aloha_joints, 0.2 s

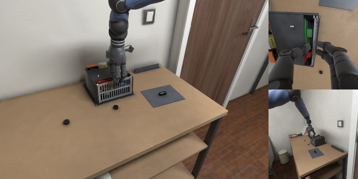R joints 107 18 -119 88 -63 10 -19, 880 -51 935, 13 1 -99, -99 2 -13, 16, tips 0 -20 176, 15 19 178, -15 18 177. Torso joints 691. Base. Camera 187 274 1388, 70 -44 -56, -51 -86 4
[1.875, 0.322, -2.085, 1.544, -1.105, 0.174, -0.334, 0.11, 0.000, -0.020, 0.176, 0.015, 0.019, 0.178, -0.015, 0.018, 0.177, 0.691, 0.000, 0.000, 0.000]

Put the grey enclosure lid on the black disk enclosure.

[1.875, 0.322, -2.086, 1.543, -1.105, 0.175, -0.334, 0.13, 0.000, -0.022, 0.176, 0.015, 0.020, 0.178, -0.015, 0.020, 0.177, 0.690, 0.000, 0.000, 0.000]
